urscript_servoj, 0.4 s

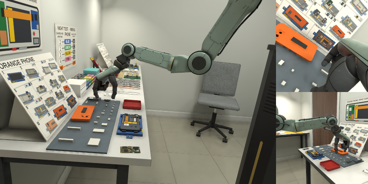R joints -36 18 81 15 -67 -26, 524 410 70, -2 -3 -100, 49 87 -4, 41, tips 19 15 148, 19 97 150, 8 53 90, -14 48 79. Torso joints 700. Base. Camera -387 771 376, 82 -50 -27, -50 -86 8
servoj([-0.6369, 0.3136, 1.4084, 0.2604, -1.1694, -0.4497])
rq_move(164)
set_thumb([0.019, 0.015, 0.148])
set_index([0.019, 0.097, 0.150])
set_middle([0.008, 0.053, 0.090])
set_ring([-0.014, 0.048, 0.079])
set_torso([0.700])
set_base([0.000, 0.000, 0.0000])

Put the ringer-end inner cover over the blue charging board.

servoj([-0.5642, 0.5211, 1.0727, 0.3210, -1.0481, -0.5741])
set_base([0.000, 0.000, 0.0003])
